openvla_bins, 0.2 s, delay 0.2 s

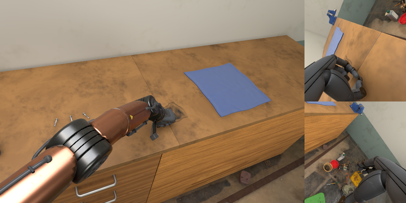R 223 294 422, -13 67 73, 92 -20 34, 81, tips 13 -10 103, 18 89 104, 3 90 105, -11 90 102. L 51 98 856, -14 49 86, -92 24 -30, 3, tips 14 -26 90, 16 -45 92, 6 -38 54, -9 -36 48. Camera 685, 13 -67 -73

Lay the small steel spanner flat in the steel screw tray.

128 128 128 128 128 128 255 128 128 128 128 128 128 128 128 128 128 128 128 127 131 126 122 125 118 0 128 128 128 128 128 128 128 128 128 128 128 128
